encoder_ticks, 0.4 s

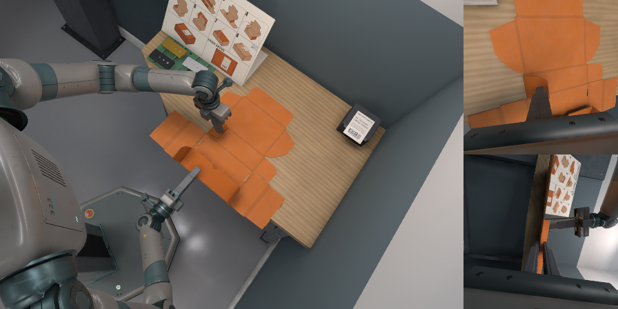R joints 12 21 -85 85 -93 -60 31, 458 23 866, 91 41 3, -3 -1 100, 11. L joints 30 22 -38 95 43 -92 64, 597 124 912, 11 -25 -96, 40 -88 27, 0. Torso joints 917. Base. Camera 344 -271 2099, 20 23 -95, 89 -45 8
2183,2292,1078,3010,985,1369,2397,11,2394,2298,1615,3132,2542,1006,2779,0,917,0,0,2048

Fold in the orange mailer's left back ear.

2183,2296,1078,3016,997,1381,2391,0,2433,2240,1555,3036,2480,980,2792,0,916,0,0,2048
